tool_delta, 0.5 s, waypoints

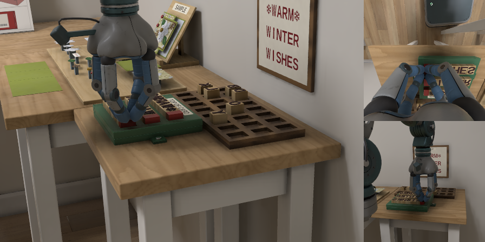R -101 284 885, 0 100 0, 42 0 91, 9, tips 0 -12 158, 13 0 158, 0 16 157, -13 0 158. Base. Camera 337, -1 33 94, 100 4 0

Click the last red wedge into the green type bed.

R500500518500500500491t500506500i494500500m500493500r507500499 B500500500
